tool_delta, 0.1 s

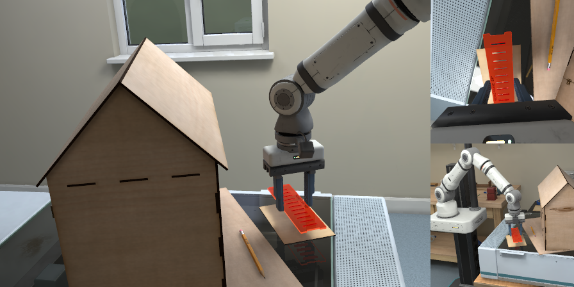R 129 453 875, 0 100 0, -98 0 -21, 50. Camera 1437, -2 34 94, 100 7 0

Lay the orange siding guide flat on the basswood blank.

R500500503500500500495
